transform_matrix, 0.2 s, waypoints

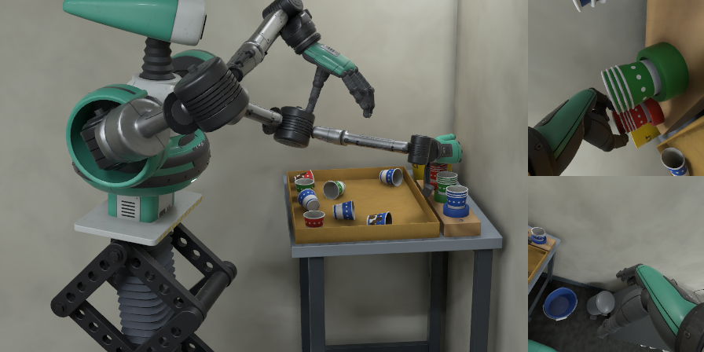R 431 -6 387, 0 0 -100, 100 0 0, 96, tips 15 -12 123, 21 106 124, 4 106 125, -13 107 122, -28 104 102. L 592 561 117, -33 87 -36, -93 -36 -1, 29, tips 15 -15 125, 15 -76 126, 6 -43 73, -10 -41 64, -22 -39 58. Base. Camera 719 -1469 748, -28 91 -32, 96 28 -4
right matrix: 0.001 1.000 -0.002 0.431 1.000 -0.001 0.003 -0.006 0.003 -0.002 -1.000 0.387; gripper: 0.096; thumb: 0.015 -0.012 0.123; index: 0.021 0.106 0.124; middle: 0.004 0.106 0.125; ring: -0.013 0.107 0.122; little: -0.028 0.104 0.102
left matrix: 0.142 -0.932 -0.333 0.592 -0.334 -0.362 0.870 0.561 -0.932 -0.013 -0.363 0.117; gripper: 0.029; thumb: 0.015 -0.015 0.125; index: 0.015 -0.076 0.126; middle: 0.006 -0.043 0.073; ring: -0.010 -0.041 0.064; little: -0.022 -0.039 0.058
base: 0.000 0.000 0.000

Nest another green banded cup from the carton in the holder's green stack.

right matrix: 0.000 1.000 -0.001 0.430 1.000 0.000 0.001 -0.005 0.001 -0.001 -1.000 0.388
left matrix: 0.146 -0.931 -0.335 0.592 -0.336 -0.366 0.868 0.561 -0.930 -0.014 -0.366 0.118; gripper: 0.038; thumb: 0.015 -0.009 0.125; index: 0.015 -0.084 0.126; ring: -0.010 -0.041 0.065; little: -0.021 -0.039 0.057
